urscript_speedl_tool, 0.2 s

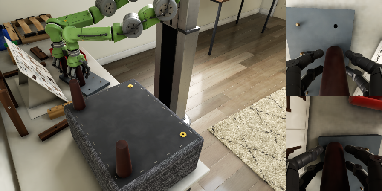R -463 677 1071, 0 100 0, 66 0 75, 41, tips 19 -28 147, 18 28 147, -18 28 147, -18 -28 147. L -355 678 979, 0 100 1, -65 1 -76, 41, tips 19 29 146, 18 -28 147, -18 -28 147, -18 28 146. Base. Camera 744, 0 64 77, 100 0 0

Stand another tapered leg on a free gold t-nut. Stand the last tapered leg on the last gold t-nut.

speedl(in_tool([0.000, 0.000, 0.000, 0.00, 0.00, 0.00]), a=5) # right
rq_move(180) # right
set_thumb([0.000, 0.016, 0.000]) # right
set_index([0.000, -0.012, -0.002]) # right
set_middle([0.000, -0.016, -0.002]) # right
set_ring([0.000, 0.017, -0.002]) # right
speedl(in_tool([0.000, 0.000, 0.000, 0.00, 0.00, 0.00]), a=5) # left
rq_move(180) # left
set_thumb([0.000, -0.016, 0.000]) # left
set_index([0.000, 0.017, -0.001]) # left
set_middle([0.000, 0.014, 0.000]) # left
set_ring([0.000, -0.012, 0.000]) # left
set_base([0.000, 0.000, 0.00])
